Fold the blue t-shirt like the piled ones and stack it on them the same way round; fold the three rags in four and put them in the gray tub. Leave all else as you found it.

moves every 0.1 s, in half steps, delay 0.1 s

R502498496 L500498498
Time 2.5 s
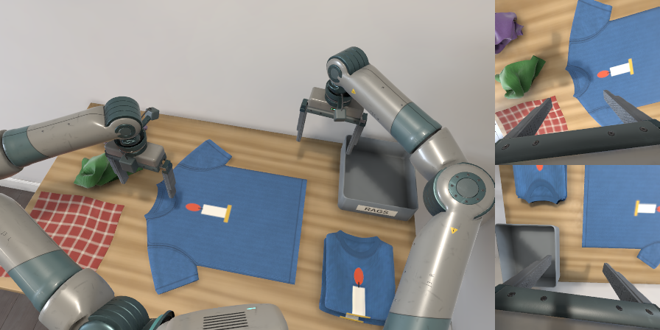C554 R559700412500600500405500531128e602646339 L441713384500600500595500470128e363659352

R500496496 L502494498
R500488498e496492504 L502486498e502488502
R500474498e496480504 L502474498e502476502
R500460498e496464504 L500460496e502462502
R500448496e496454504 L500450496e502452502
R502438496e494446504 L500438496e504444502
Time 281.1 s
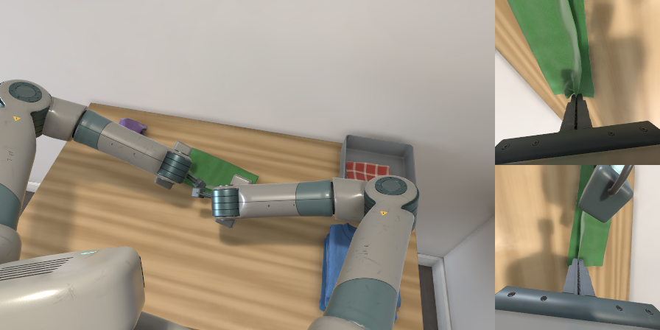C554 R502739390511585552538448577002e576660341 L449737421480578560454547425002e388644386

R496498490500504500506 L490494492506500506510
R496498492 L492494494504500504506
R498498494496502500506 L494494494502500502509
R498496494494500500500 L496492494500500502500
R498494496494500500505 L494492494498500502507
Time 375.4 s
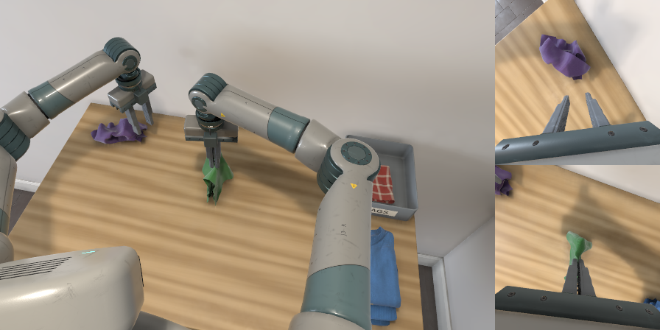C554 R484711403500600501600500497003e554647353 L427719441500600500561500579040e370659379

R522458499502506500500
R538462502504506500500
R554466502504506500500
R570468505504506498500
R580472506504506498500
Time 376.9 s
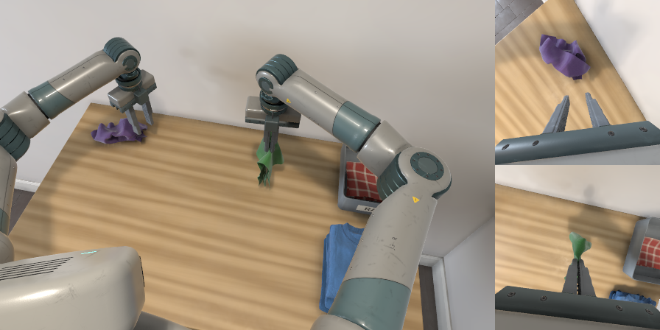C554 R523700408502600506599499487003e580640342 L427719441500600500561500579040e370659379

R584502510504504500500
R584502510
R586502510
R586504510502502498500
R588506510504504498500
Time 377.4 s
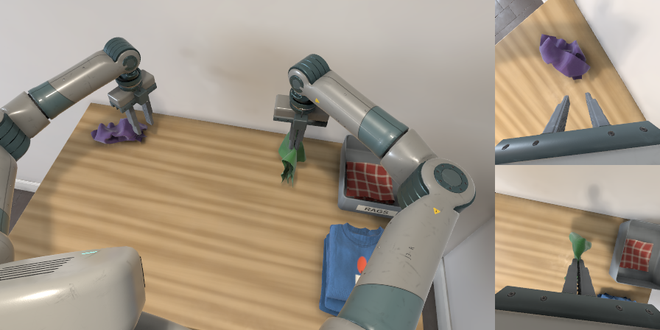C554 R540700411501600508599500485003e588640336 L428719441500600500561500579040e370659379

R590508510
R592508510504504500500
R588508510
R562506507
R532502503
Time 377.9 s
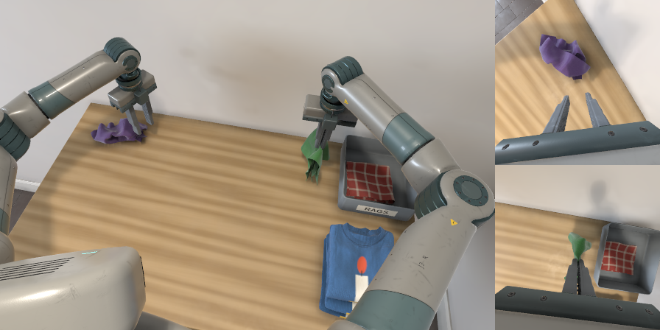C554 R559702414502600510598500483003e595641331 L428719441500600500561500579040e370659379

hold
hold
hold
hold
hold
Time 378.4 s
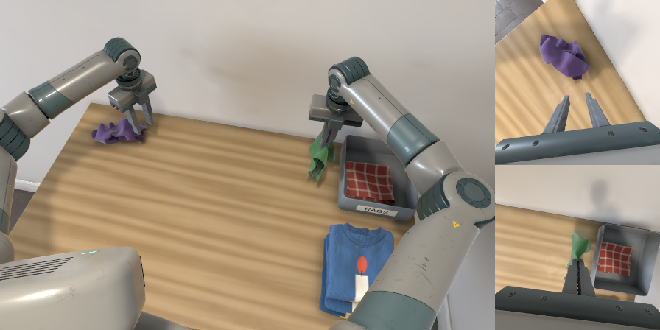C554 R561703414502599510598500482003e596641330 L427719441500600500561500579040e370659379

hold
hold
hold
hold
hold
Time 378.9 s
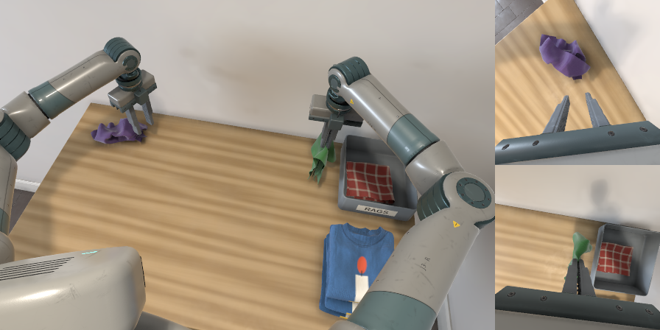C554 R561703414502599510598500482003e596641330 L428719441500600500561500579040e370659379

hold
hold
hold
hold
hold
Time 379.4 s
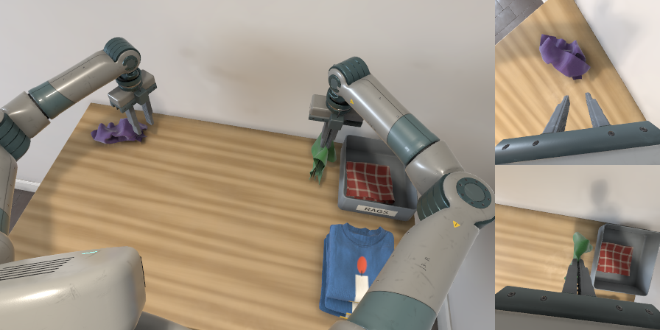C554 R561703414502599510598500482003e596641330 L428719441500600500561500579040e370659379

hold
hold
hold
hold
hold
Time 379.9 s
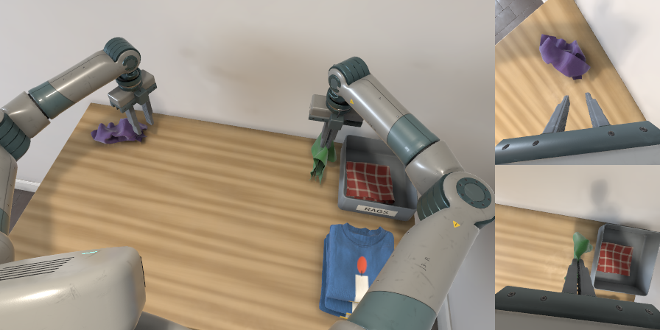C554 R561703414502599510598500482003e596641330 L428719441500600500561500579040e370659379

hold
hold
hold
hold
hold
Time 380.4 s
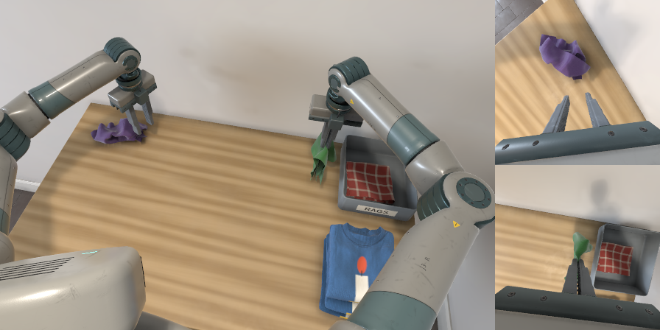C554 R561703414502599510598500482003e596641330 L428719441500600500561500579040e370659379

hold
hold
hold
R520504493500496500500
R539510490500490502500
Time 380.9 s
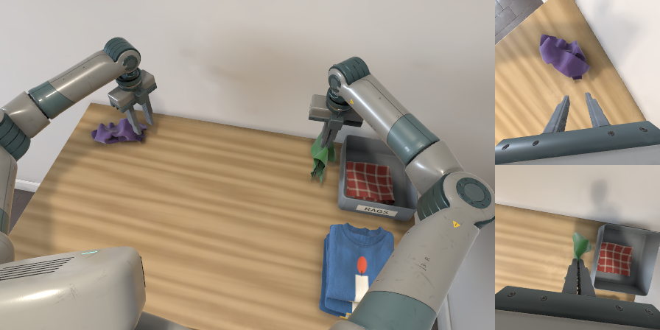C554 R561703414502599510598500483003e596641330 L428719441500600500561500579040e370659379

R551514486502486502500
R553516486502484502500
R547518488502484502500
R542520490502486502500
R534522492502486504500
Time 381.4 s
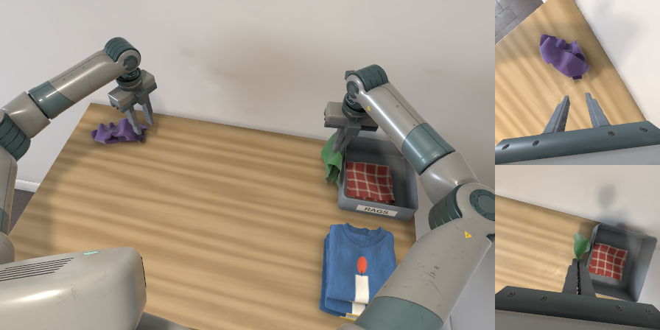C554 R571706412499599511600502493003e601643325 L428719441500600500561500579040e370659379

R532522491502488504500
R526524491502490506500
R524526491502490506500
R522526491502490506500
R524524493504490508500
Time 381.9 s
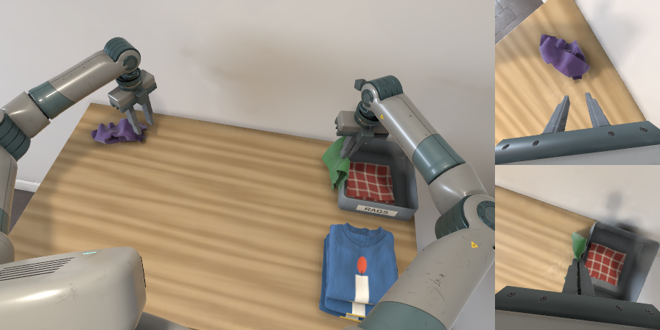C554 R577712411495599511600505501003e604646321 L428719441500600500561500579040e370659379

R528524493504492510500
R534524492503496512500
R541522490503498514500
R547520488503500516500
R549522486503500516500
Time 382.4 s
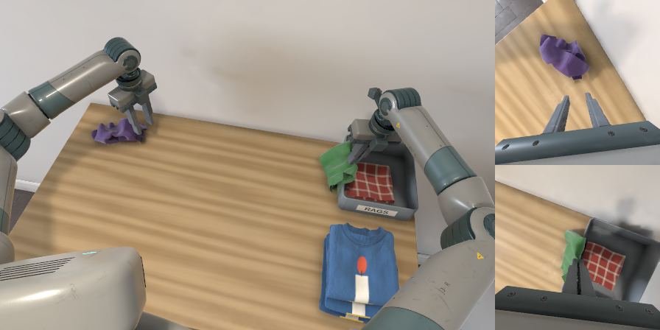C554 R584717410486598513599513505003e607650317 L428719441500600500561500579040e370659379

R549522488505500516500
R547524486503498514500
R545526488503498512500
R542526490503500512500
R543530488503500512500
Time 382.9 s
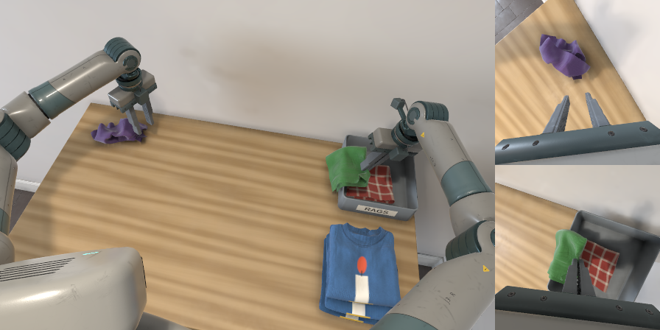C554 R594722408475596515597524507003e609654313 L428719441500600500561500579040e370659379

R541528490503500514500
R539524490503498514500
R537520490503498512500
R535514490504500510500
R535510490502500510500
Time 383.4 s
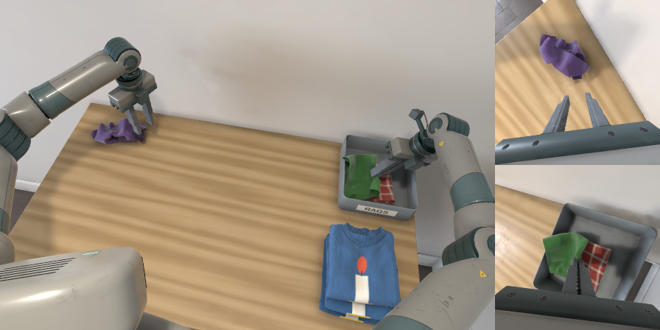C554 R602728407466593516594533508003e609658312 L428719441500600500561500579040e370659379

R533508489502500508500
R530508491502500508500
R526508493502500508500
R524510493502500508500
R520510493
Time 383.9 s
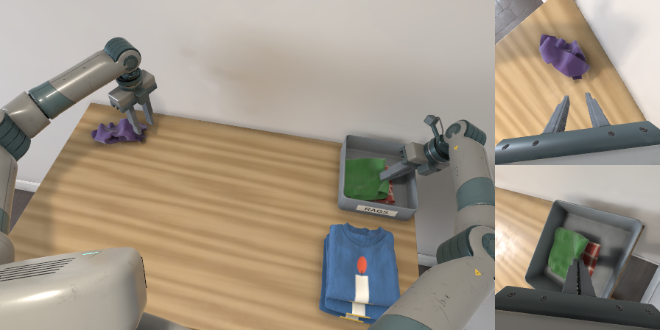C554 R609730405460590517591540508003e608659313 L428719441500600500561500579040e370659379

R520512493502500502500
R516512493502500502500
R510508494
hold
hold
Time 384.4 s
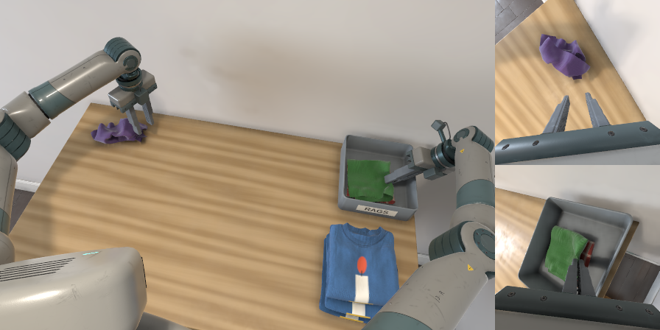C554 R613733405457589518590542508003e605660316 L428719441500600500561500579040e370659379

hold
hold
R498498496
R496498496
R496498494
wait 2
R496496496
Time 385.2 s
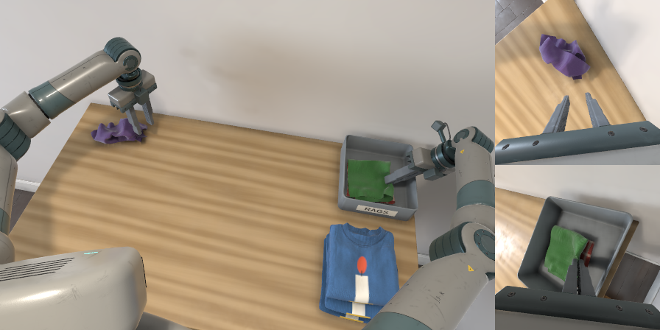C554 R613733404458589518591542508003e606660315 L428719441500600500561500579040e370659379

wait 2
R502498496498500496500
R506498496498500494510
R504496496498500490507
R500496496498500490506
R496492496498500490500
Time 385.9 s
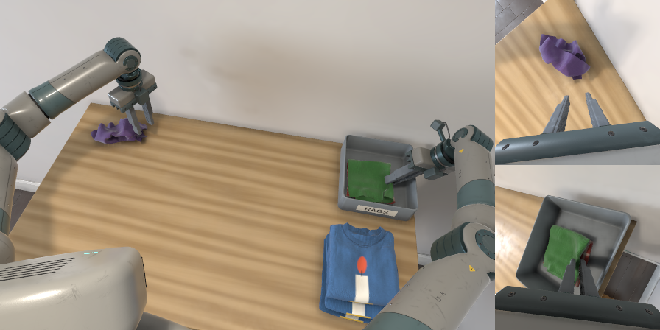C554 R614733404461590517592538508015e606660315 L428719441500600500561500579040e370659379

R496488498498500490500
R500474496497502484500
R506462496495502476500
R510446494493502472500
R512434495493500470505
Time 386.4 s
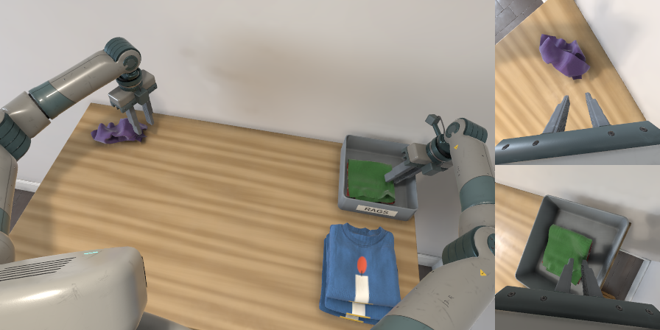C554 R615729404472595516596527507020e609657312 L428719441500600500561500579040e370659379

R506430494495494472500
R498428494497488474505
R490430492497484474500
R482430491497482476500
R474434491495482476500
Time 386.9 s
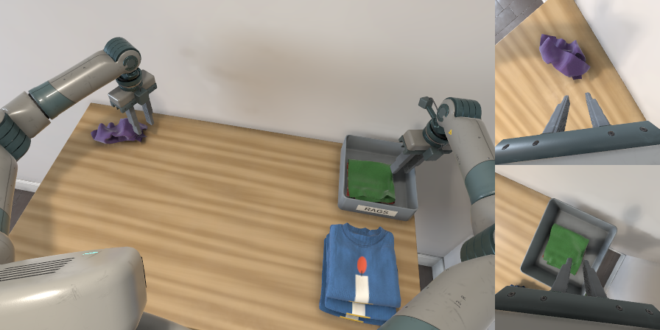C554 R615715403491599512599508512028e613648310 L428719441500600500561500579040e370659379

R470438491497482478503
R462446490499480486500
R454452488500480496500
R443458487500480504500e500482502
R435460487500480508500e498482506
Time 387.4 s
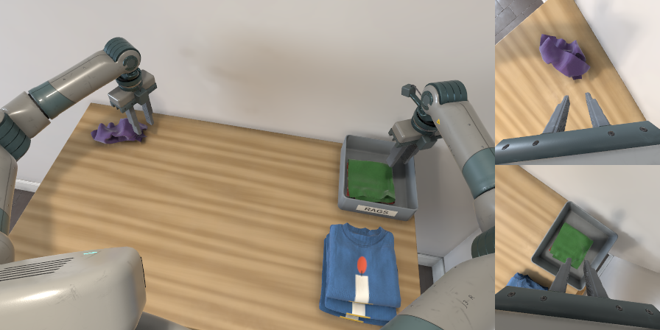C554 R608704402500599511597497526031e614642309 L428719441500600500561500579040e370659379

R423462484500478510500
R415464482500478510503
R407468480500478508500
R399472479500480508500
R391476479500480508500
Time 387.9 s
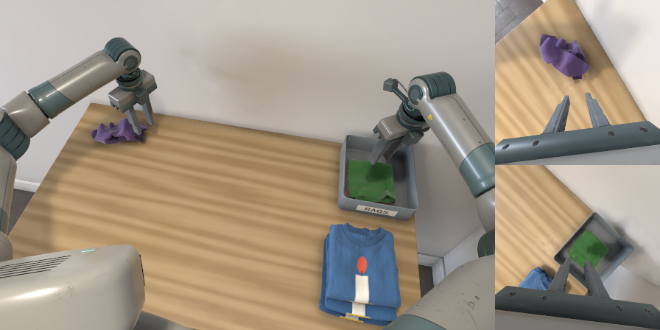C554 R592697398493599510592502540034e615639308 L428719441500600500561500579040e370658378

R391480479500480508500
R421486484500486508500
R456492490
hold
hold
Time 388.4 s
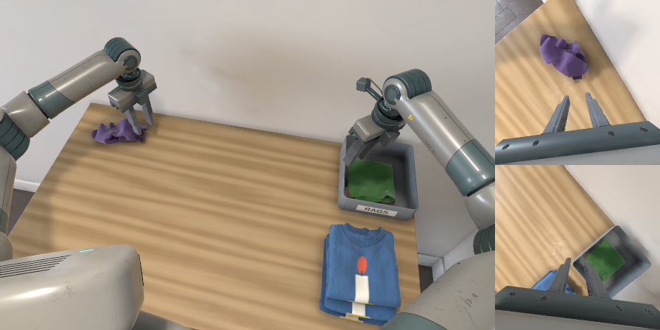C554 R575694395488599509587506549034e614639310 L428719441500600500561500579040e370658378

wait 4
R500498498
hold
hold
R482494493504490506500 L494514504
R463490486507480512503 L487528511500500500497
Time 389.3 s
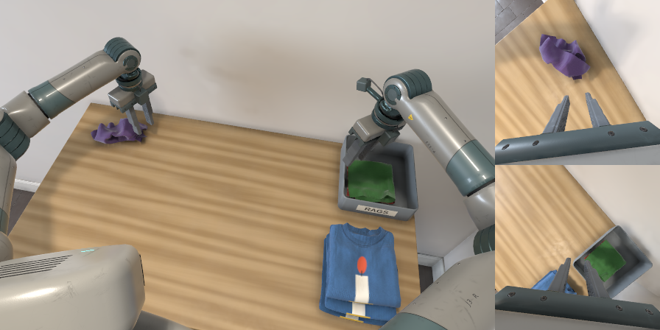C554 R575694395487599509587507550034e614639310 L428719441500600500561500579040e370658378

R447488482511474519500 L483540515
R443486479511472521500 L483540515
R441486479511470521500 L483538515
R441486479511470521500 L483536513
R439488479511470521500 L485534511
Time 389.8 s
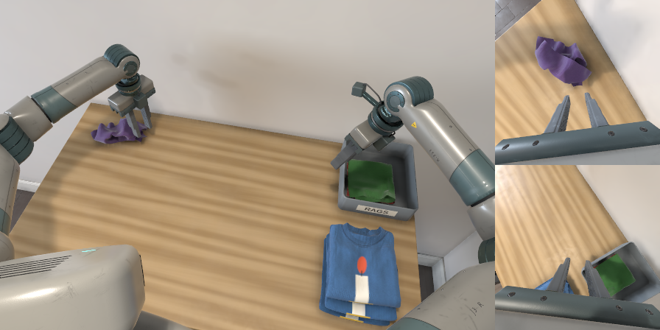C554 R564692391473595512574513566037e616641306 L425727445500600499561501579037e371661378

R439488479511470523500 L488534509
R439488479511470523500 L490532508
R439490481511470523500 L492530508
R437490481511470521500 L494528506
R437492481511472521500 L494526506
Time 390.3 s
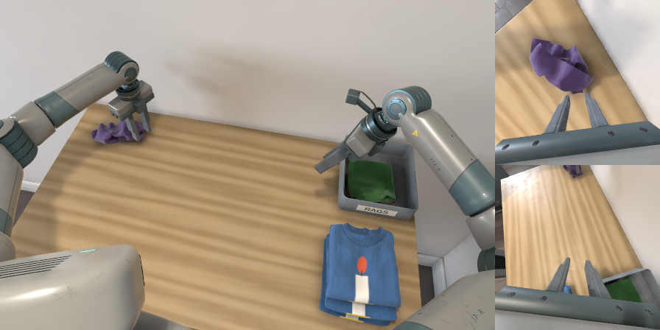C554 R552690387456589511556517581037e617646304 L422734447500600499561500579037e372664378

R437492481513480523500 L494524504
R437494483515486523500 L496522502
R437494485515492525500 L496520500
R435494485515494525500 L498518498
R435494485515496525500 L498516498500500500497
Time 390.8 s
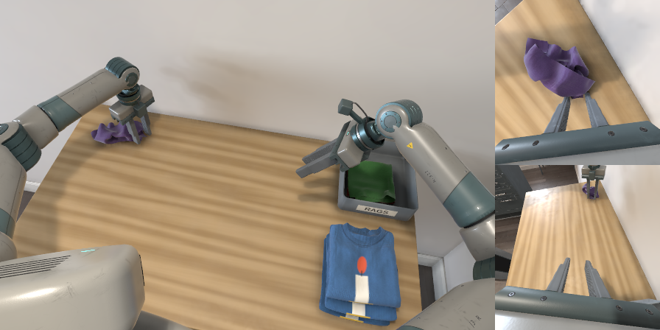C554 R539689384441580513542517589037e617651301 L421739448500600500561500579037e373666377

R435492485517496525500 L500512498
R435492485517496525500
R435492487517496525500e499536484 L500502498502500500494
R435494487517494525500e497536486
R435494487517494525500 L498500498500500500492
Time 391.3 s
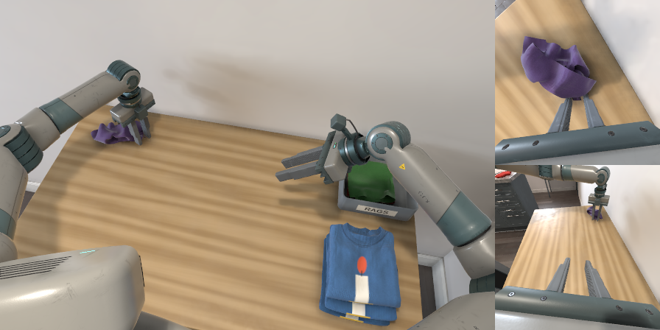C554 R525688381428566519537514592037e618659297 L421742448500600500561500579028e374667377

R433494487517494525500 L498500498500500500500
R433494487517496527503 L500498498500500500493
R433494487517496525500
R432496489517496525500 L500498498500500500495
R430496489517496525500
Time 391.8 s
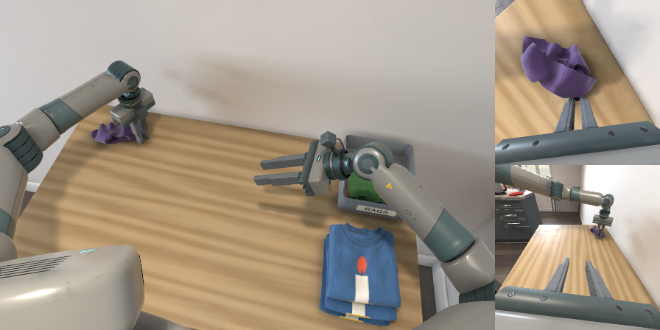C554 R512687379416550523531509595040e616667294 L421742448500600500561500579011e374667377

R432496489517494525500 L498498498500500500495
R431496487517494525500 L498498498500500500495
R431496487515494525500 L498498498500500500495
R431498487515496525500 L500498498500500500495
R434498489515496525500 L500498498500500500495
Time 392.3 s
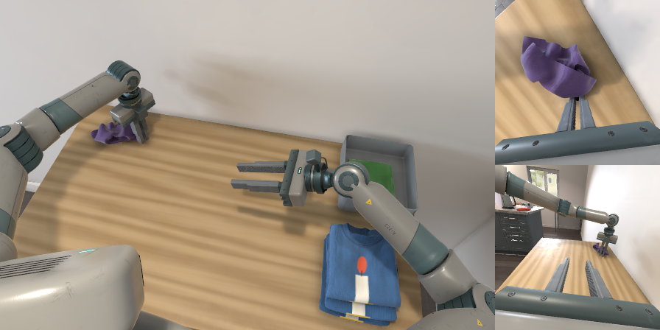C554 R497686376408531524526503596040e611679294 L421742448500600500561500579009e374667377

R454500492511498517500
R474500495
hold
hold
hold
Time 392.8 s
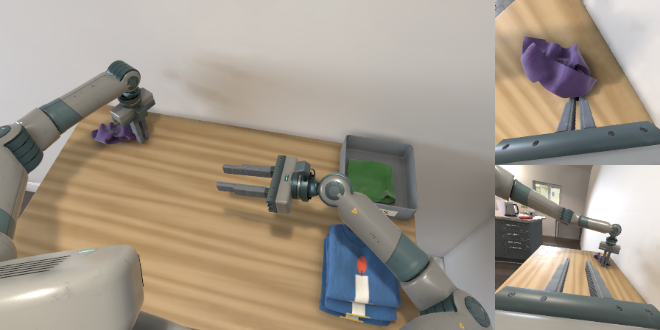C554 R490687375405521525525500597040e606688293 L421742448500600499561501579009e374667377

L502488498
L502478496
L504466494
L504458492
L506452492e496478504
L506450490e496474506
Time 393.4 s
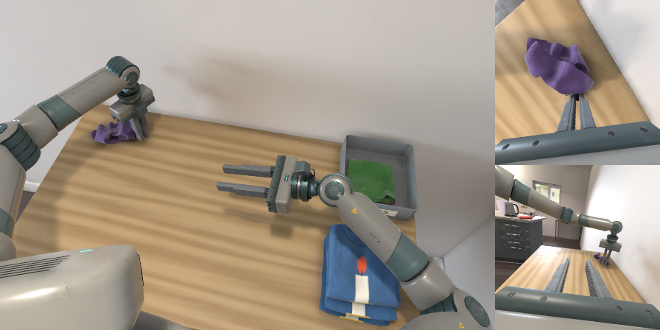C554 R490687375405521525525500597040e606688293 L422737447500600500561500579009e373666377

L507444488
L505436484
L505426480
L505416476
L505408470500502500500
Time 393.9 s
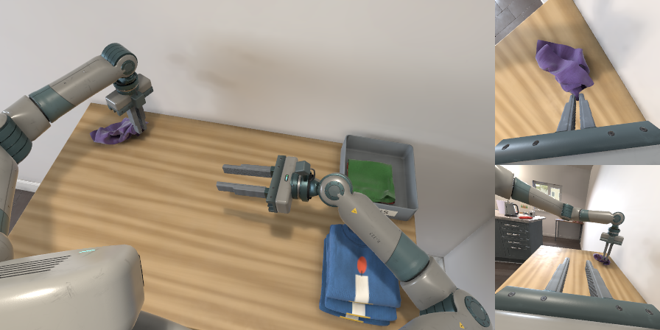C554 R490687375405521525525500597040e606688293 L423724445500600500561500579009e370660378

L504404466
L504400464
L504398462
L506400460e488452503
L506402458498502500500e484434503
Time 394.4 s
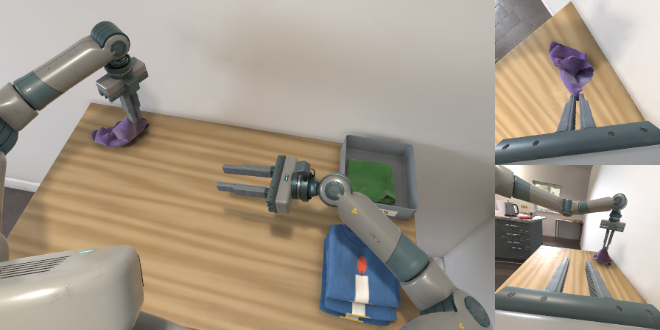C554 R490687375405521525525500597040e606688293 L424704438500600500562500579009e366653378

L506404456e482416503
L508404454498504500500e484414501
L510402450500504500500e486416499
L510402446500506500500e486414493
L513402443e488416493
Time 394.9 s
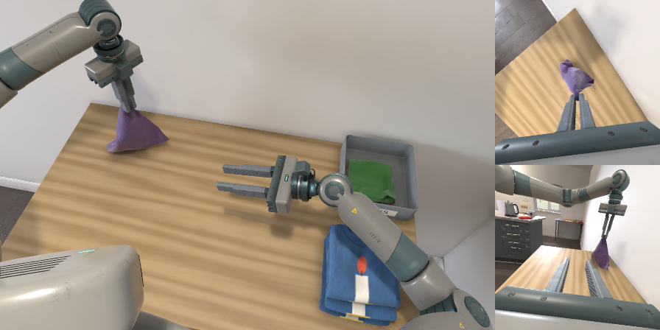C554 R490687375405521525525500597040e606688293 L426684429500600500563500577009e361637378

L513402439498506500500e488412489
L515406437e491416488
L515412437498504500500e495414486
L515420439498504500500e499432488
L515428443498506500500e501438488
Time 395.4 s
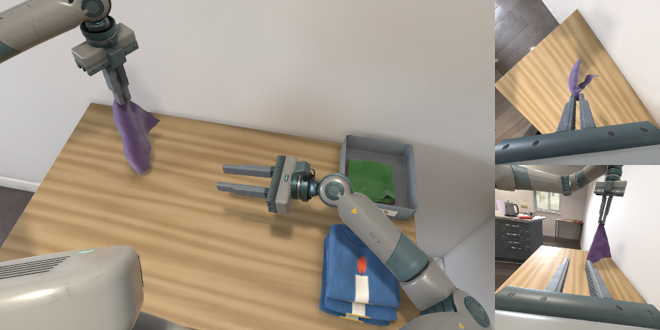C554 R490687375405521524525500597040e606688293 L429665417500600500566500575009e358619375

L515436445498508500500e501444488
L514444447500508500500e504450490
L514448449500508500500e504460492
L514452449500510500500e504460490
L514454451498510500500e505454488
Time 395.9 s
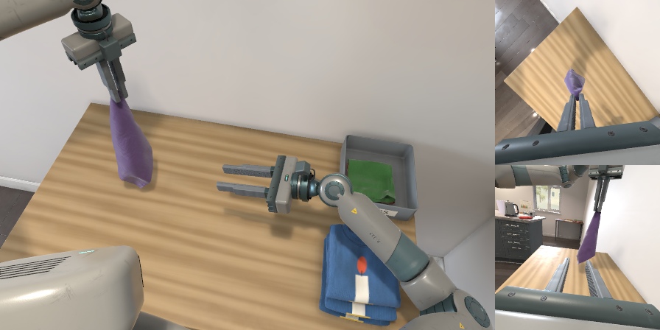C554 R490687375405521525525500597040e606688293 L433653407500600500570500572009e358607372

L514458451498510500500e505458488
L516462451498510500500
L516466453500510500500
L516472455500510500500
L514476457500508500500
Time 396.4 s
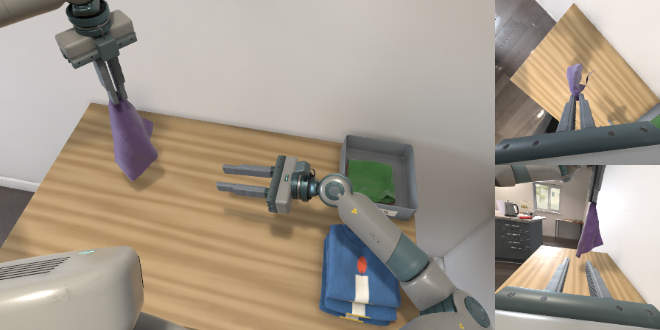C554 R490687375405521525525500597040e606688293 L436645397500600500575500566009e358599370

L509486468
hold
hold
hold
hold
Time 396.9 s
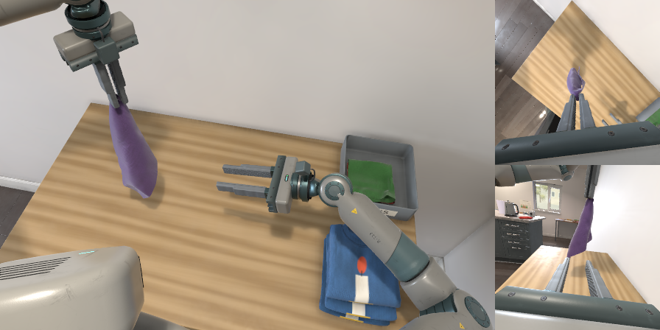C554 R490687375405521525525500597040e606688293 L438643392500600500577500564009e359598369

hold
hold
hold
L498498498
hold
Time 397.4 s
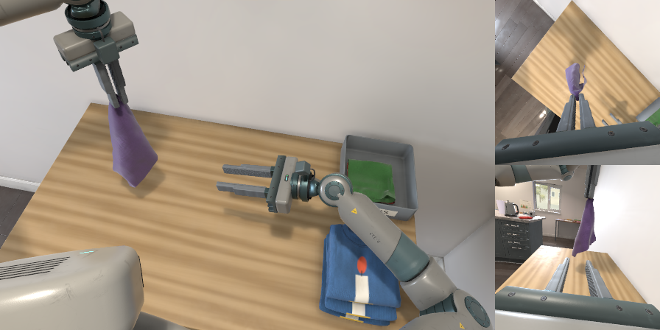C554 R490687375405521525525500597040e606688293 L438643392500600500577500564009e359598369

hold
hold
hold
hold
hold
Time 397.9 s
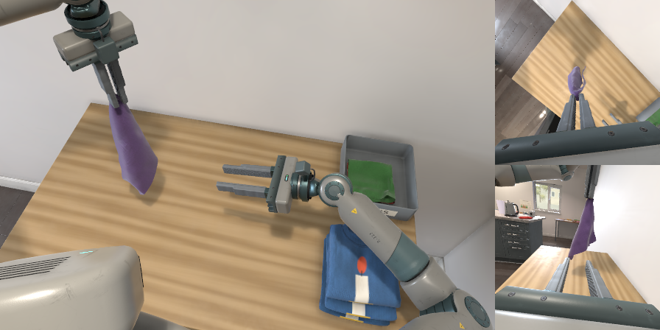C554 R490687375405521525525500597040e606688293 L437643393500600500577500564009e359598369

hold
hold
hold
hold
hold
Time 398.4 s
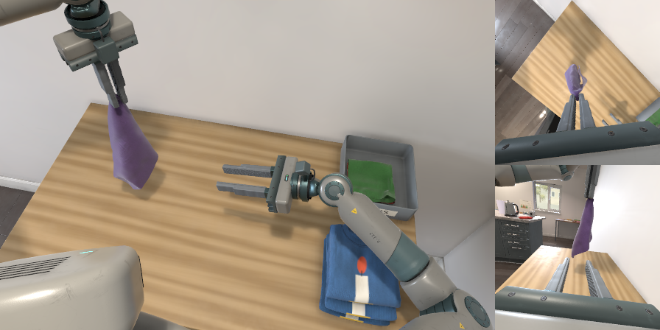C554 R490687375405521525525500597040e606688293 L437643393500600500577500564009e359598369

hold
hold
hold
hold
hold
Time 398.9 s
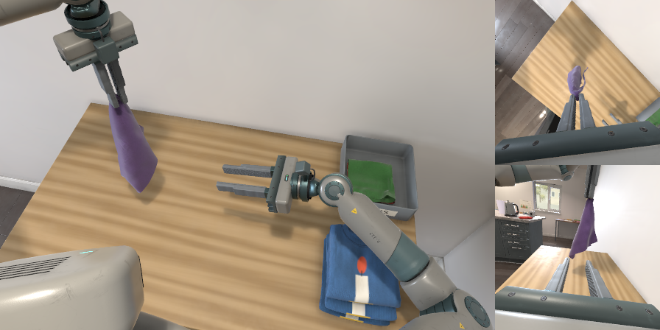C554 R490687375405521525525500597040e606688293 L437643393500600500577500564009e359598369

hold
hold
hold
hold
hold
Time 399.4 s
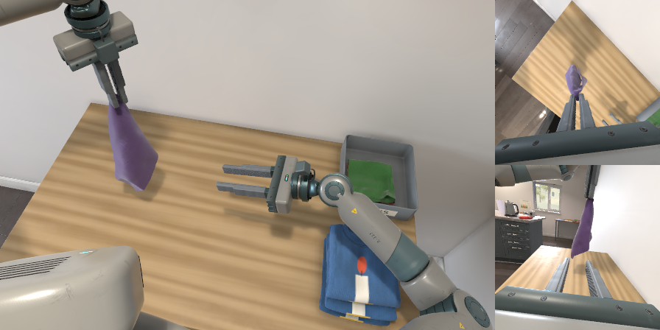C554 R490687375405521525525500597040e606688293 L437643393500600500577500564009e359598369

hold
hold
hold
hold
hold
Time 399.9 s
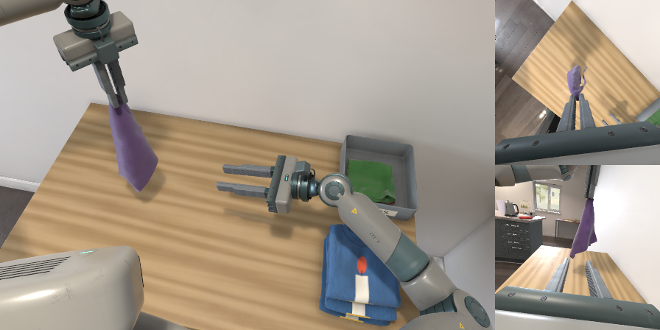C554 R490687375405521525525500597040e606688293 L437643393500600500577500564009e359598369

hold
hold
hold
hold
hold
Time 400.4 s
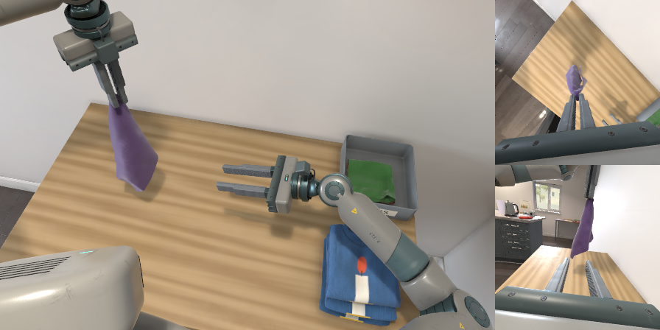C554 R490687375405521525525500597040e606688293 L437643393500600500577500564009e359598369

hold
hold
hold
hold
hold
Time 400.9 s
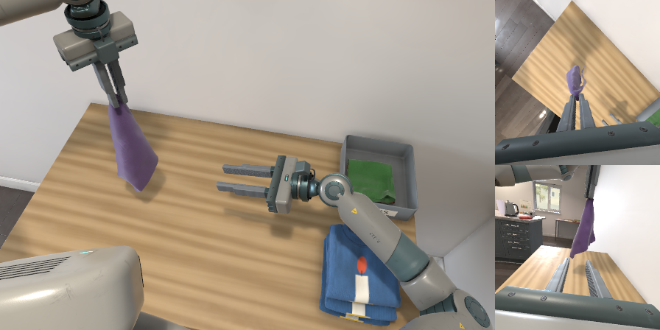C554 R490687375405521525525500597040e606688293 L437643393500600500577500564009e359598369

hold
hold
hold
hold
hold
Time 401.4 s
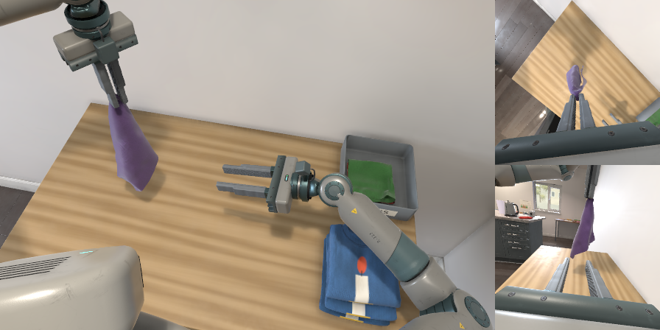C554 R490687375405521525525500597040e606688293 L437643393500600500577500564009e359598369

hold
hold
hold
hold
hold
